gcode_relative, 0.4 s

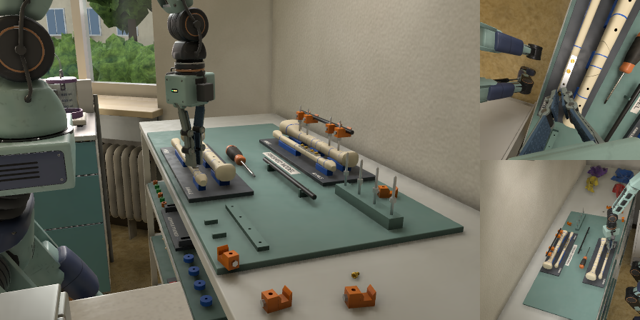R 346 67 80, 1 0 -100, 83 55 1, 8. Base. Camera 130 -842 357, 32 90 -29, 94 -34 0

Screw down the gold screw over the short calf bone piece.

G91 G1 X0.0 Y0.0 Z0.0 A0.4 B0.0 C-51.2 S8.3
